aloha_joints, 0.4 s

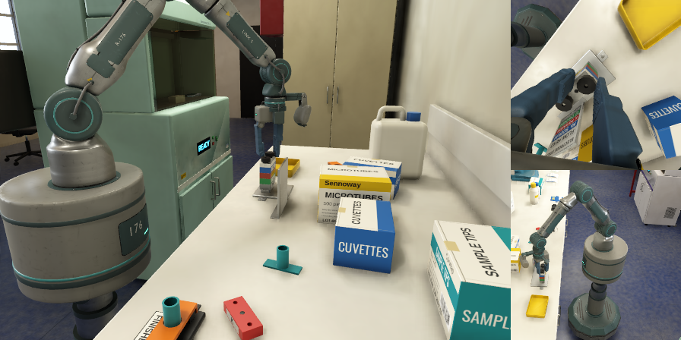R joints -33 32 102 0 46 97, 491 300 120, 0 0 -100, 90 45 0, 35. Torso joints 254. Camera 626 -776 399, -17 94 -30, 98 18 -1
[-0.577, 0.563, 1.778, 0.002, 0.798, 1.685, 0.38, 0.254]

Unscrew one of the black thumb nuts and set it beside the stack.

[-0.576, 0.556, 1.790, -0.007, 0.789, 1.804, 0.21, 0.254]
